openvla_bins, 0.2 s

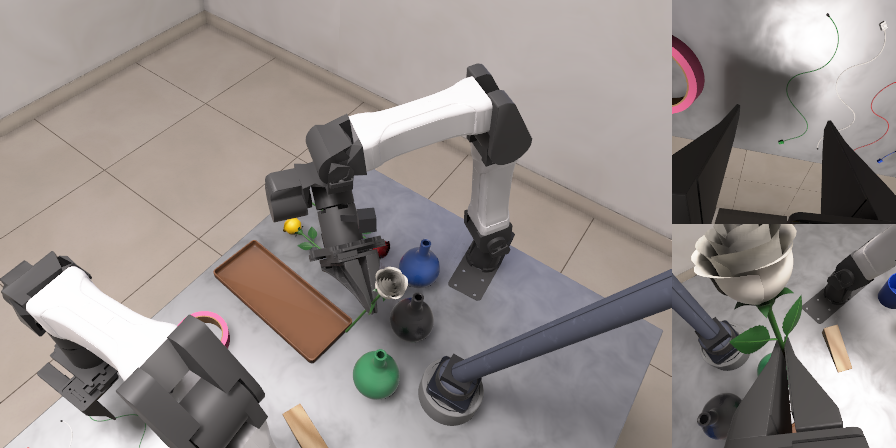R 48 111 712, 23 97 -2, -90 20 -38, 3. L -302 249 768, -3 64 76, -55 63 -55, 75. Camera 864, 3 -62 -78

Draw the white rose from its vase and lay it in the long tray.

116 127 142 148 108 138 0 128 128 128 128 128 128 255
